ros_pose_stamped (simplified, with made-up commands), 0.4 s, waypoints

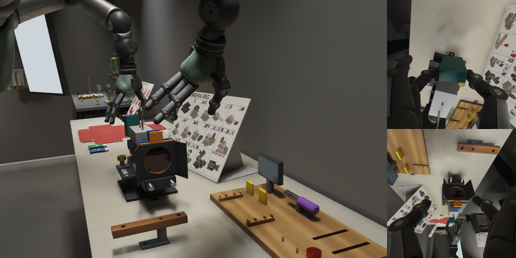R 457 -349 279, 0 47 -88, -100 0 1, 79, tips 0 -49 145, 23 101 131, 0 48 147, -23 102 129. L 481 131 201, -1 2 -100, 100 5 -1, 42, tips 0 33 144, 23 -78 145, 0 -27 146, -23 -78 145. Base. Camera 72 -1022 406, 48 85 -21, 86 -50 -5
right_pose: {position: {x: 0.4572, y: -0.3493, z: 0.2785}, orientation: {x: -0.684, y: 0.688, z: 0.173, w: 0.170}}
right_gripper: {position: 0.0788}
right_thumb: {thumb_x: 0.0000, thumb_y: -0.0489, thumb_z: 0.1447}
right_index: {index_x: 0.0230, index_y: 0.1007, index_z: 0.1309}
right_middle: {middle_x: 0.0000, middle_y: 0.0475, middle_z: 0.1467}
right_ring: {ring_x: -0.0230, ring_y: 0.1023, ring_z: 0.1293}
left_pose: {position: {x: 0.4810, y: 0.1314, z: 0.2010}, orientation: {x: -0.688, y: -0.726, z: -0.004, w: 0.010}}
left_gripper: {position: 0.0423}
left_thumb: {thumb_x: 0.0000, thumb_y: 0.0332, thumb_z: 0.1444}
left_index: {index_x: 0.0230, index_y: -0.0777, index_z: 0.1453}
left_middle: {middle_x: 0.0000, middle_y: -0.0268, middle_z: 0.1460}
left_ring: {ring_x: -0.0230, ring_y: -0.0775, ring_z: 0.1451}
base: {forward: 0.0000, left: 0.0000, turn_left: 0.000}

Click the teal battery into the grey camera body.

right_pose: {position: {x: 0.4565, y: -0.3493, z: 0.2788}, orientation: {x: -0.684, y: 0.688, z: 0.173, w: 0.170}}
right_gripper: {position: 0.0798}
right_thumb: {thumb_x: 0.0000, thumb_y: -0.0502, thumb_z: 0.1446}
right_index: {index_x: 0.0230, index_y: 0.1031, index_z: 0.1286}
right_middle: {middle_x: 0.0000, middle_y: 0.0479, middle_z: 0.1467}
right_ring: {ring_x: -0.0230, ring_y: 0.1019, ring_z: 0.1300}
left_pose: {position: {x: 0.4785, y: 0.0925, z: 0.1978}, orientation: {x: -0.763, y: -0.646, z: -0.002, w: 0.011}}
left_gripper: {position: 0.0276}
left_thumb: {thumb_x: 0.0000, thumb_y: -0.0092, thumb_z: 0.1241}
left_index: {index_x: 0.0230, index_y: -0.0776, index_z: 0.1454}
left_middle: {middle_x: 0.0000, middle_y: 0.0320, middle_z: 0.1023}
base: {forward: 0.0003, left: -0.0009, turn_left: 0.000}
